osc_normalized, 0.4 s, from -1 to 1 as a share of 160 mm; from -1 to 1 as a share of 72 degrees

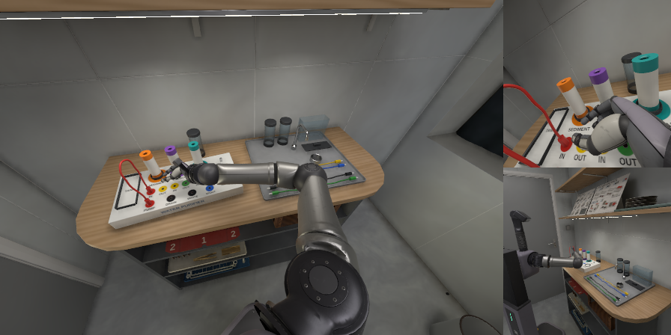R 617 -101 965, 42 83 -37, 85 -51 -16, 10, tips 12 24 104, 13 55 105, 6 37 62, -8 34 55. Base. Head -43 45. Camera 111 -57 1411, 52 -48 -70, -68 -74 0

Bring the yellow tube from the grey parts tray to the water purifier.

[-0.301, -0.618, 0.006, -0.076, 0.008, 0.007, 0.75, 0.000, 0.000, 0.000, 0.000, 0.000, 0.000, 0.000, 0.000, 0.000, 0.000, 0.000, 0.000, 0.000, 0.000, 0.000, 0.000, 0.000]
